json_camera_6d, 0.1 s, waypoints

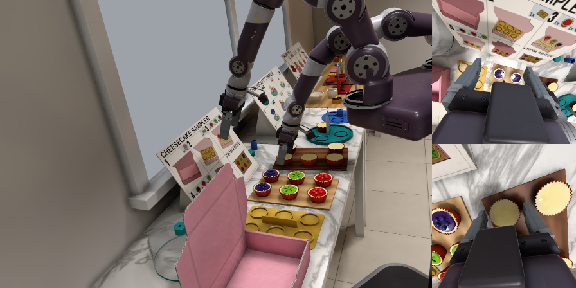R 275 50 1417, -6 86 51, 48 -43 77, 80. L 45 -51 1181, -14 85 51, 36 -43 83, 94. Base. Camera 686, -17 -90 -39
{"right": {"position": [0.275, 0.050, 1.417], "rotation": [-0.875, -0.295, 0.382, 0.479, -0.426, 0.767], "gripper": 0.080}, "left": {"position": [0.045, -0.051, 1.181], "rotation": [-0.924, -0.298, 0.242, 0.356, -0.432, 0.829], "gripper": 0.094}, "base": [0.000, 0.000, 0.000]}

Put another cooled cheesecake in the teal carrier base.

{"right": {"position": [0.277, 0.056, 1.420], "rotation": [-0.871, -0.296, 0.391, 0.487, -0.424, 0.764], "gripper": 0.080}, "left": {"position": [0.046, -0.051, 1.180], "rotation": [-0.924, -0.299, 0.238, 0.354, -0.434, 0.828], "gripper": 0.094}, "base": [0.000, 0.001, -0.001]}
